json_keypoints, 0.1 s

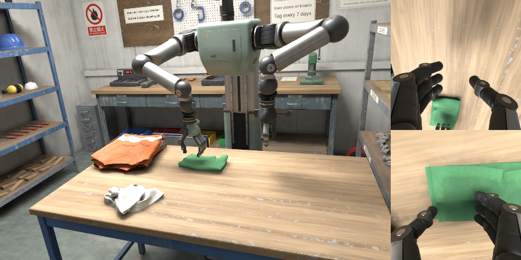R 435 -51 871, 0 1 -100, -9 100 1, 65, tips 0 -42 145, 23 40 147, 0 40 147, -23 40 147. L 408 309 964, 0 -1 -100, 98 18 0, 46, tips 0 33 145, 23 -31 147, 0 -31 147, -23 -31 147. Base. Camera 1580 654 1449, -81 -48 -33, -48 87 -8
{"right": {"points": [435.1, -51.7, 990.9, 438.4, -92.6, 870.4, 431.2, -8.4, 871.3], "thumb": [0.0, -41.7, 145.1], "index": [23.0, 40.0, 146.9], "middle": [0.0, 40.5, 146.8], "ring": [-23.0, 40.1, 146.9]}, "left": {"points": [407.7, 309.8, 1084.2, 440.4, 314.7, 964.2, 375.6, 303.1, 964.1], "thumb": [0.0, 32.6, 145.1], "index": [23.0, -30.7, 146.8], "middle": [0.0, -30.9, 146.9], "ring": [-23.0, -30.8, 146.8]}, "base": [0.0, 0.0, 0.000]}

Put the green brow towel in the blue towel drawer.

{"right": {"points": [432.3, -47.5, 974.1, 434.4, -88.8, 853.7, 429.4, -3.9, 854.6], "thumb": [0.0, -42.1, 145.1], "index": [23.0, 39.5, 147.0], "middle": [0.0, 40.4, 146.8], "ring": [-23.0, 39.6, 147.0]}, "left": {"points": [407.8, 309.9, 1084.1, 440.2, 314.7, 964.2, 376.0, 303.3, 964.1], "thumb": [0.0, 33.1, 145.1], "index": [23.0, -30.9, 146.8], "middle": [0.0, -30.0, 146.9], "ring": [-23.0, -31.0, 146.8]}}
